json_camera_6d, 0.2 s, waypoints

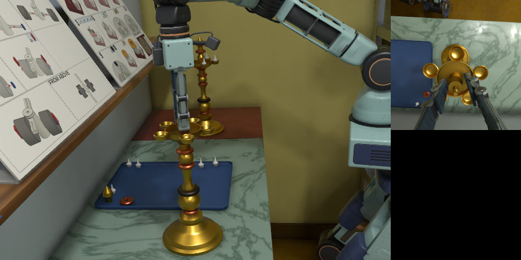R -31 -28 935, 7 93 35, 19 33 -92, 39. Base. Camera 630, -7 -93 -36
{"arm": {"position": [-0.031, -0.028, 0.935], "rotation": [0.980, -0.126, 0.152, 0.186, 0.332, -0.925], "gripper": 0.039}, "base": [0.000, 0.000, 0.000]}

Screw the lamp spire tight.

{"arm": {"position": [-0.031, -0.027, 0.934], "rotation": [0.853, -0.236, 0.466, 0.518, 0.264, -0.814], "gripper": 0.039}, "base": [0.000, 0.000, 0.000]}
